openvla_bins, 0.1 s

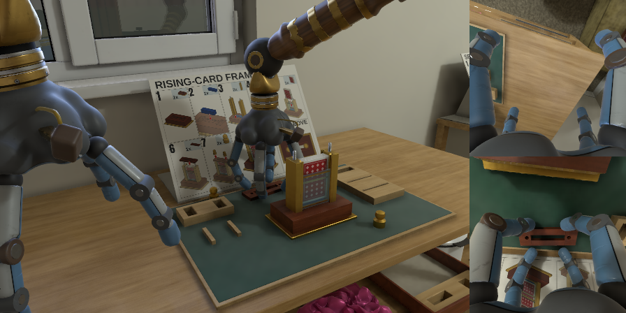R 73 63 817, 4 94 34, -97 -4 24, 68, tips 0 -44 179, 44 0 179, 1 44 178, -44 0 179. L -182 95 401, 12 91 41, -4 41 -91, 195, tips 0 110 179, 110 0 179, 0 -110 179, -110 0 179. Base. Camera 1127, -5 -94 -35

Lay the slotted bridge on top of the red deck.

128 129 129 128 128 128 89 128 128 128 128 128 128 128 128 128 128 128 128 128 128 128 128 128 128 255 128 128 128 128 128 128 128 128 128 128 128 128 128 128 128
